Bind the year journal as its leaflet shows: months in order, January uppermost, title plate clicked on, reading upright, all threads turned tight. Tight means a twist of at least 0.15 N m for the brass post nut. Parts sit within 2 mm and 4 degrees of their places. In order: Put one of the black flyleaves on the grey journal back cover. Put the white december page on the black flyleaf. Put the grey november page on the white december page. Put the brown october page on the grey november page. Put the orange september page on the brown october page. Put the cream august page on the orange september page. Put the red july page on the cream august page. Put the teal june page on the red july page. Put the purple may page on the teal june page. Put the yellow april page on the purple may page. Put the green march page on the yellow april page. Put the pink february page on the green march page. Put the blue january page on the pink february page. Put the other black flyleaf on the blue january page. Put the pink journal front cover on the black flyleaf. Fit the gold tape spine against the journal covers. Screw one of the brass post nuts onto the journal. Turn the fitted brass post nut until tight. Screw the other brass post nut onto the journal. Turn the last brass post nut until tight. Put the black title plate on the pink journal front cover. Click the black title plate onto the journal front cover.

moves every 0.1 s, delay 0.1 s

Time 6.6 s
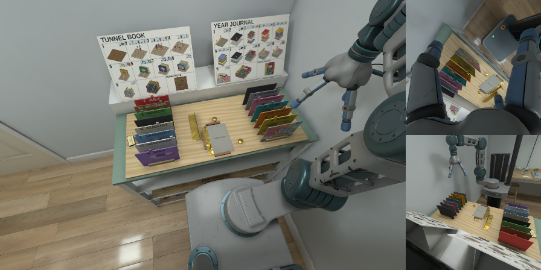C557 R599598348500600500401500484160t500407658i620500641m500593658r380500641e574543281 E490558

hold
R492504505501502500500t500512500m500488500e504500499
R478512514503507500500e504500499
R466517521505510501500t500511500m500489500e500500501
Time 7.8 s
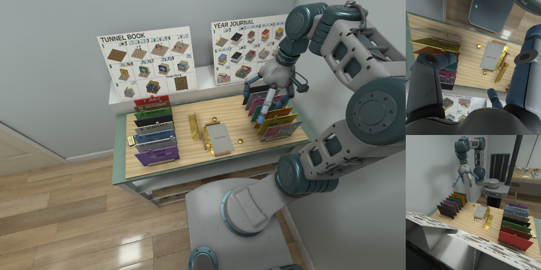C557 R552610363490599502408490539100t500442658i624500638m500561658r376500638e571543293 E490558

R444506504494520508500t500512500m500489500
R444506503493520509500t500512500m500488500
R444507504493519509500t500512500m500488500
R444508504493519509500t500513500m500487500
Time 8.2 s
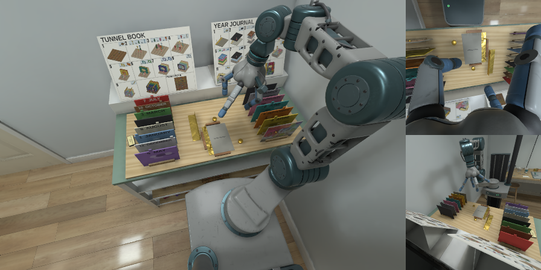C557 R527613365479598498425485565072t500457658i624500638m500548658r376500638e566543303 E490558

R444509505493518509500t500513500m500487500
R445510505493518509500t500513500m500487500
R446512506492517509500t500513500m500487500
R446514507491516509500t500513500m500486500
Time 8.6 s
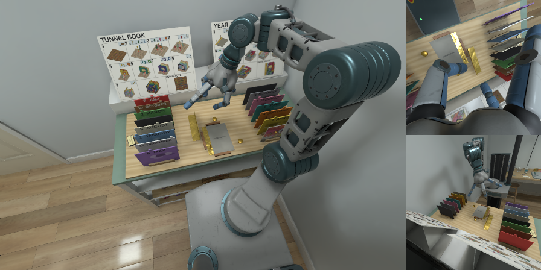C557 R504617367467594495447486584041t500473658i624500638m500533658r376500638e559544313 E490558

R447517509491515510500t500506499m500486499
R449520510491514510500t500506499m500488499e482508530
R451524511490513511500t500510496i499500501m500486494r501500501
R454528512490512511500t500502500i500500499m500496500r500500499
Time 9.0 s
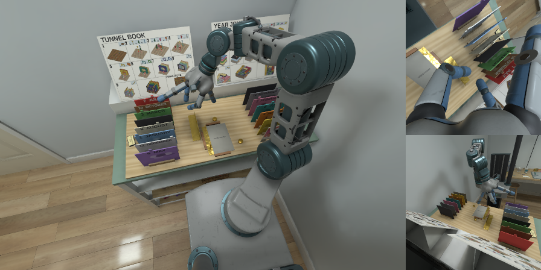C557 R481626372453588490467493594016t500483657i624500638m500518657r376500638e550547326 E490558

R458531511491510509500t500510495i498500502m500484492r502500502
R464532507494507508500t500497502i500500499m500504502r500500499
R476533503497504505500t500507497i497500503m500490495r503500503
R486532500499502502500t500494503i501500499m500508504r499500499
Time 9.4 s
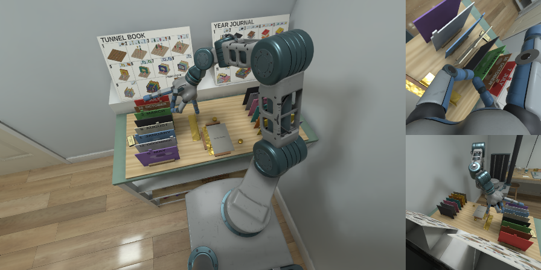C557 R466639375443581487478501598006t500487655i623500639m500512654r377500639e541553337 E490558

R491526499
R494518498
R498510499
hold
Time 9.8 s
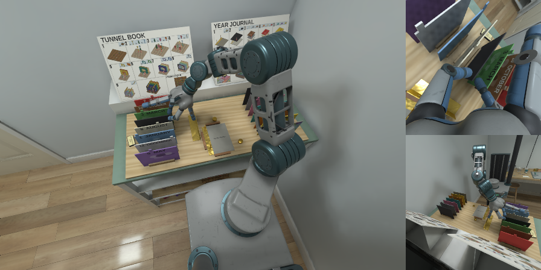C557 R463647374443581487479500598015t500483657i624500638m500517657r376500638e538555340 E490558

hold
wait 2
Rt500504500m500496500
hold
Rt500504500
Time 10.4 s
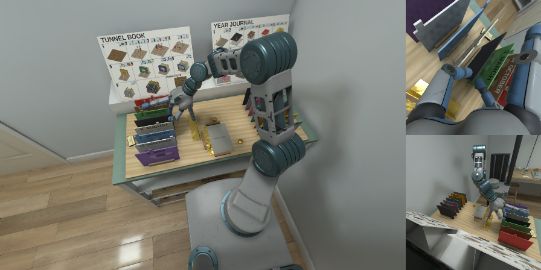C557 R463648374443581487479500598011t500485657i624500638m500515657r376500638e538555340 E490558

Rt500504500m500496500
Rt500504500m500496500
Rt500504500
Rt500505500m500496500
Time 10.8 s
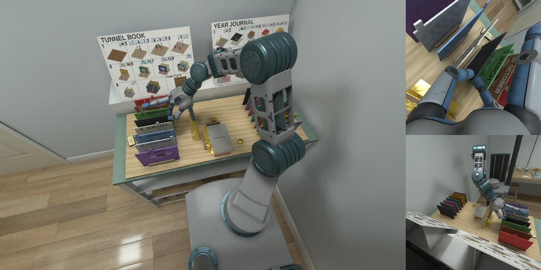C557 R463648374443581487479500598002t500490657i624500638m500511657r376500638e538555340 E490558

Rt500505500m500496500
Rt500504497m500493496
Rt500512492i497500503m500480487r503500503
Rt500520485i494500506m500468475r506500506
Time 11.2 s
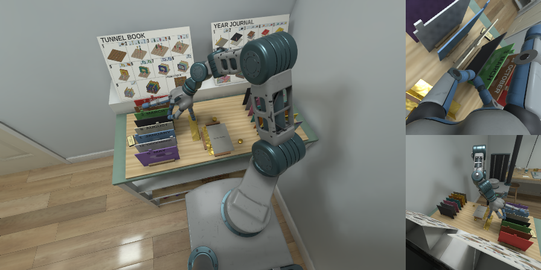C557 R463648374443581487479500598000t500492657i624500638m500509657r376500638e538555340 E490558

Rt500522484i493500506m500467474r507500506
R503493501i492500506r508500506
R507483502500500501500t500521486i493500506m500468475r507500506
R517473504500500503500i493500505r507500505
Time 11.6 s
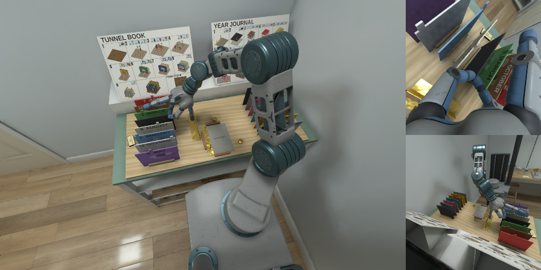C557 R465644375442581487479500598000t500493656i615500646m500508656r385500646e540554339 E490558

R528468506499500506500i493500505r507500505
R538473505495504509500
R546484501491510512500i494500504r506500504
R545491496488515512500
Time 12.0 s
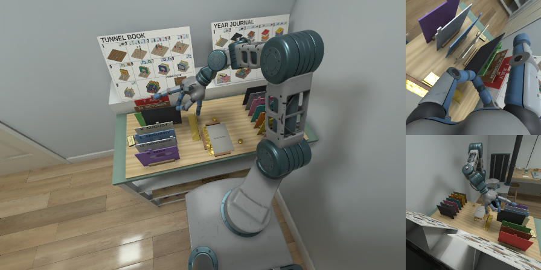C557 R479634376432572488486504599000t500493656i608500651m500508656r392500651e553552335 E490558

R540494492487519511500
R534495489486520509500
R531496488486520507500
R530498487486520507500
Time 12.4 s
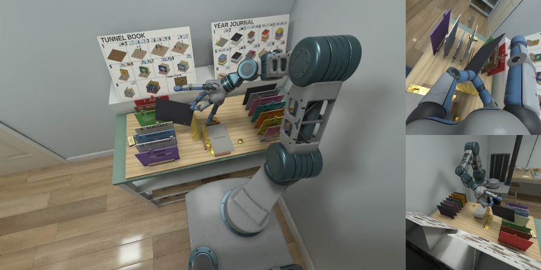C557 R495631372420560497513523596000t500493656i605500652m500508656r395500653e565550328 E490558

R529500486485519507500
R530502485484518508500
R531506485484517510500
R531509483484517511500e528509494
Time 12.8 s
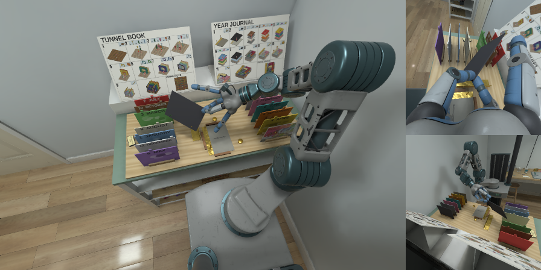C557 R507632366414550507534546582000t500493656i605500653m500508656r395500653e574549322 E490558

R530510483484516511500e530512495
R530512481484514512500e534518497
R530515482484514513500e536523499
R530517482483514514500e538528500
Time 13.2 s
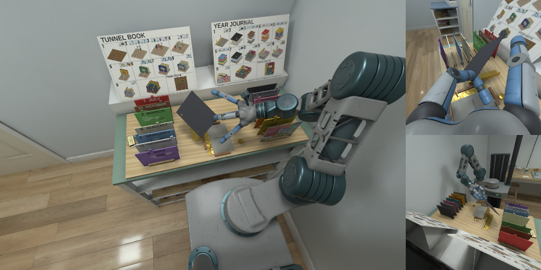C557 R520636358409537518540570559000t500493656i605500653m500508656r395500653e588556320 E490558

R529518482483513515500e540533499
R527520481484512514500e540535500
R526521481484513514500
R523520483484513513500
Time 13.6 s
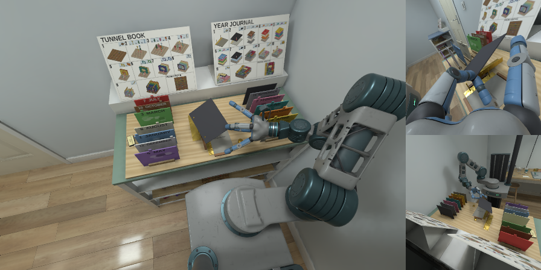C557 R532644351407522529532589532000t500493656i605500653m500508656r395500653e606571319 E490558

R519519484484511511500
R514519487486509509500
R509517490488508506500
R505512494492506503500
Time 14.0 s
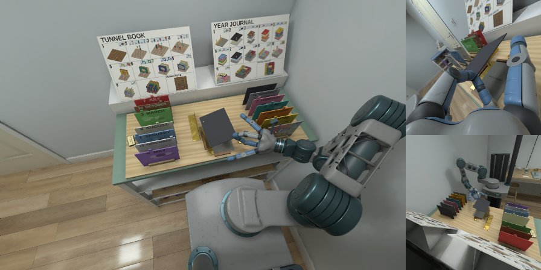C557 R538652345410516539521597508000t500493656i605500653m500508656r395500653e618584315 E490558

R501505498496502501500
hold
R500500500
hold
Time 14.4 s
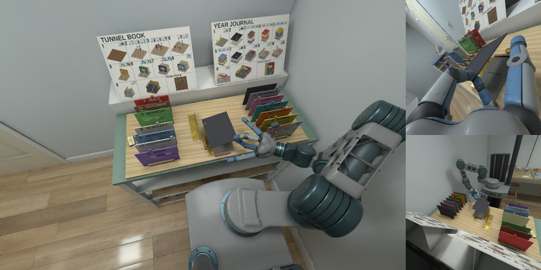C557 R539653344410517540520598504000t500493656i605500653m500508656r395500653e619585314 E490558

R500500500
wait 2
R499505500502501501500
R499510500503502502500
R499510500
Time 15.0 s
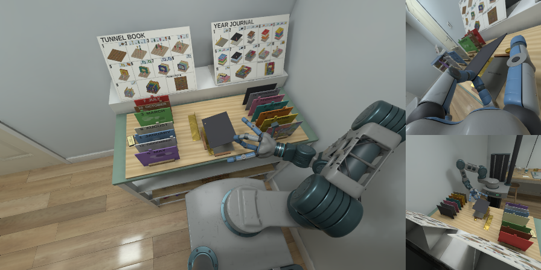C557 R539655345410515541520598506000t500493656i605500653m500508656r395500653e620589315 E490558

R500507500
R500505500
R500504500
R500505500
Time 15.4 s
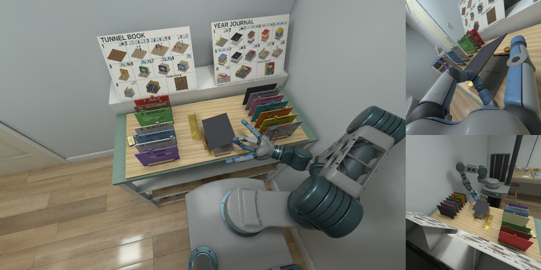C557 R538658345411514542519598507000t500493656i605500653m500508656r395500653e621592316 E490558

R500505500
hold
hold
Rt500520486m500467474
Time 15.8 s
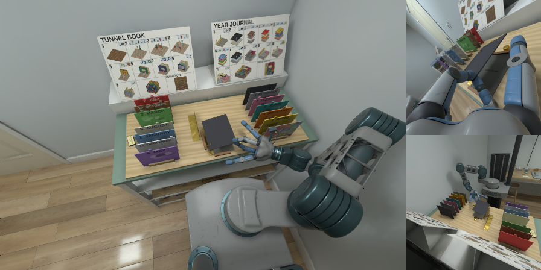C557 R538659345411514542519598507000t500493656i605500653m500508656r395500653e621594316 E490558

hold
Rt500518488m500470477
R500501500t500513492i499500500m500477484
R500503500t500510495m500482488
R500507501500500499500t500507496m500485491
R500511501501500497500t500506497i496500502m500488493
R500512500501500495500t500505497i495500502m500490494
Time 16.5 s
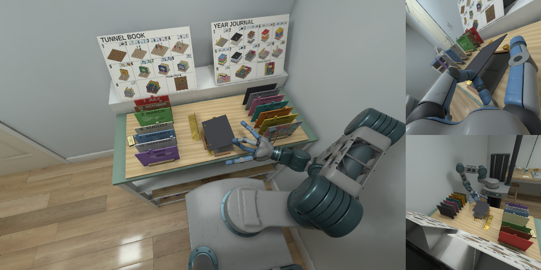C557 R539662345411515542520598507000t500492657i604500653m500508656r395500653e621595317 E490558

R500511499501500495500t500505498m500491495
R500507500t500504498i496500502m500492496
Rm500493496
Rt500504498i501500500r499500499
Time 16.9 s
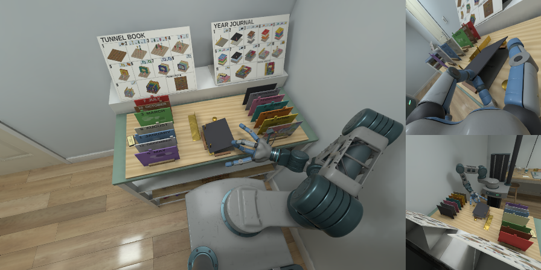C557 R539666345412519543525597508000t500491657i599500655m500509657r395500653e621596317 E490558

Ri502500499m500494497r498500499
Rt500502499m500495498
R500500500499500498500t500501499i499500500m500498499r500500501
R500500500498500496500t500499500m500501500
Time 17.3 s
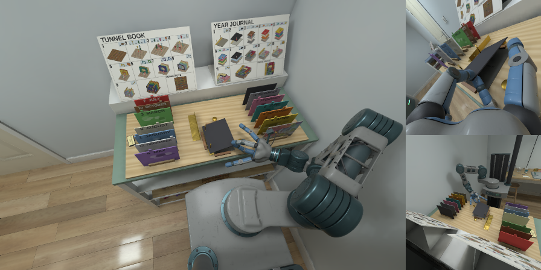C557 R539666345412520543525596508000t500491657i600500655m500509657r393500651e620595317 E490558

R499501499496500491500t500497500m500503500r502500501e488476499
R500504500494500487500t500495500m500505500e480466498
R503505501494500486500t500493500i511500494m500507500r491500494e477463495
R507505503494500487500i515500491r487500491e478466492
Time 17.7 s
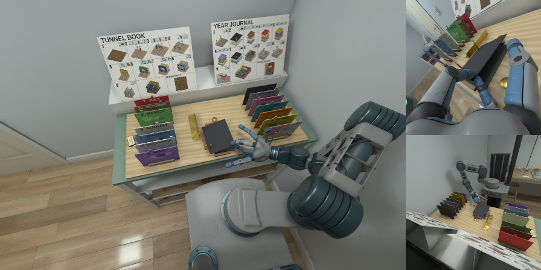C557 R539667345416535541539592501007t500487657i598500655m500513657r395500653e614583317 E490558

R510502503495500489500i519500488r486500490e482469491
R510498503495500491500i516500489r489500491e483472489
R510494503496500491500i512500491r494500495
R509491502496500492500i507500494r495500495
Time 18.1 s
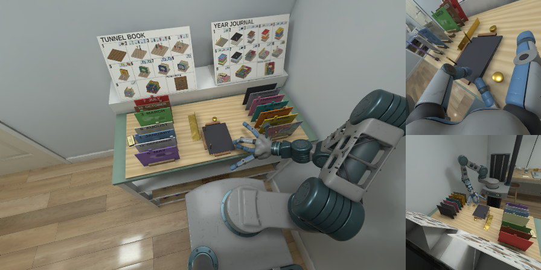C557 R543668346422550537552585494016t500483657i619500643m500518657r380500642e606570312 E490558

R506490501498500495500e487480485
R505491500i502500498e493488485
R503494499
Rr499500499
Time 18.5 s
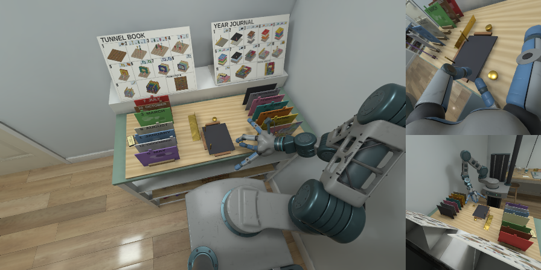C557 R546664346426556536558581492016t500483657i623500639m500518657r377500638e603564307 E490558

hold
hold
hold
R492502495495499490500e474480493
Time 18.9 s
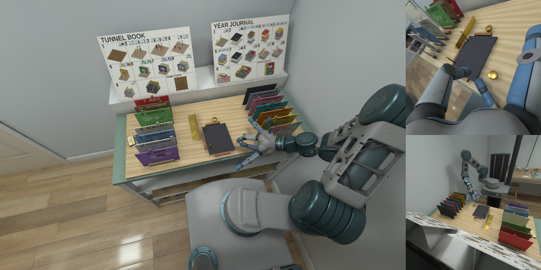C557 R546664346426556536557581492016t500483657i624500638m500518657r376500638e603564307 E490558

R484505490490499481500e450466483
R480505489490500479500e446467478
R484506491492501481500e455475477
R488508493493500483500e466485484
